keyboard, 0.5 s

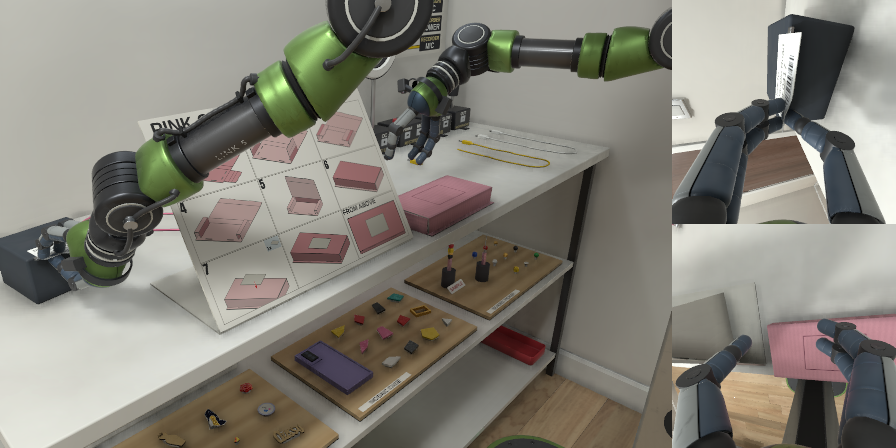R 134 306 1039, -35 94 0, 68 26 69, 72, tips 0 -45 145, 12 44 147, -12 44 147. L -398 351 689, -79 29 54, 23 96 -18, 0, tips 0 6 144, 12 -6 146, -12 -6 147. Base. Camera 429, 0 40 92, 100 0 0

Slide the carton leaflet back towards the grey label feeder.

R> x1 L> r4 s1
